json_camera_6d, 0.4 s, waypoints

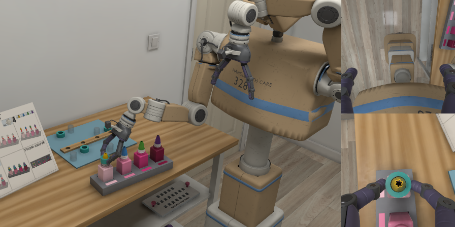R -248 170 1536, -51 86 8, -56 -40 73, 33, tips 0 -25 146, 0 25 146. L 195 -82 1263, -7 90 44, -71 -35 61, 126, tips 0 75 146, 0 -74 147. Base. Camera 973, 7 -90 -44
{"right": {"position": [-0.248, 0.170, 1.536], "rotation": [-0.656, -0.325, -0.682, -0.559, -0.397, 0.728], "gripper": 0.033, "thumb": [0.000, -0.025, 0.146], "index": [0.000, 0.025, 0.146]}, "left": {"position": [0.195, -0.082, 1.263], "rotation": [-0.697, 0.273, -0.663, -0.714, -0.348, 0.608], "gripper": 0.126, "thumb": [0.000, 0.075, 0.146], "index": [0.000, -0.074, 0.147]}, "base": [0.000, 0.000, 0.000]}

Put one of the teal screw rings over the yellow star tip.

{"right": {"position": [-0.248, 0.168, 1.535], "rotation": [-0.656, -0.325, -0.681, -0.560, -0.395, 0.728], "gripper": 0.018, "thumb": [0.000, -0.016, 0.143], "index": [0.000, 0.012, 0.143]}, "left": {"position": [0.195, -0.083, 1.263], "rotation": [-0.697, 0.271, -0.663, -0.714, -0.348, 0.608], "gripper": 0.126, "thumb": [0.000, 0.075, 0.146], "index": [0.000, -0.074, 0.147]}, "base": [0.000, 0.000, 0.000]}
